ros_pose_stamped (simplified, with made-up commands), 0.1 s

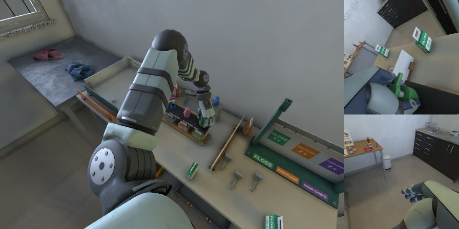R 469 -372 1325, 63 -26 -73, -57 -79 -21, 81, tips 13 -10 103, 18 89 104, 3 90 105, -11 90 102. L 444 357 943, 0 -1 -100, 18 98 -1, 23, tips 21 -21 104, 17 -59 105, 3 -55 105, -10 -52 102. Base. Head 58 50. Camera 96 67 1516, 34 54 -77, 85 -53 0
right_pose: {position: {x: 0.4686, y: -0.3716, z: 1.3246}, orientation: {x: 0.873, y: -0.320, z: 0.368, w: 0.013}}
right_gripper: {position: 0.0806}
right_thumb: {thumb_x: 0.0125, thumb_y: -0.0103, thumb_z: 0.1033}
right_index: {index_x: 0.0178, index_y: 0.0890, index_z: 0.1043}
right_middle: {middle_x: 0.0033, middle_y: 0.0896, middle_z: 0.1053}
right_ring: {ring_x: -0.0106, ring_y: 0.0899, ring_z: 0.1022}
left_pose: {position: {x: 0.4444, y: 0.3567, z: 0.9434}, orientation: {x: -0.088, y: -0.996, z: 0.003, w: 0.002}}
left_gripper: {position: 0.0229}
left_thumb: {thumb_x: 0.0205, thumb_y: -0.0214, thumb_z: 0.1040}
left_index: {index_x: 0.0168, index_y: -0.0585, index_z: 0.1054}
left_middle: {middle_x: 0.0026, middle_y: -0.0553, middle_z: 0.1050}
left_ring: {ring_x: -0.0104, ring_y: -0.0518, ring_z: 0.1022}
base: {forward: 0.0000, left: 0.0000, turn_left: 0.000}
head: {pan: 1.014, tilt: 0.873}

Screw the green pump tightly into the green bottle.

right_pose: {position: {x: 0.4683, y: -0.3719, z: 1.3246}, orientation: {x: 0.872, y: -0.320, z: 0.369, w: 0.012}}
left_pose: {position: {x: 0.4436, y: 0.3567, z: 0.9433}, orientation: {x: -0.075, y: -0.997, z: 0.003, w: 0.002}}
left_gripper: {position: 0.0239}
left_thumb: {thumb_x: 0.0205, thumb_y: -0.0204, thumb_z: 0.1040}
left_index: {index_x: 0.0170, index_y: -0.0592, index_z: 0.1053}
left_middle: {middle_x: 0.0026, middle_y: -0.0563, middle_z: 0.1050}
left_ring: {ring_x: -0.0104, ring_y: -0.0528, ring_z: 0.1022}
base: {forward: 0.0000, left: -0.0001, turn_left: 0.000}
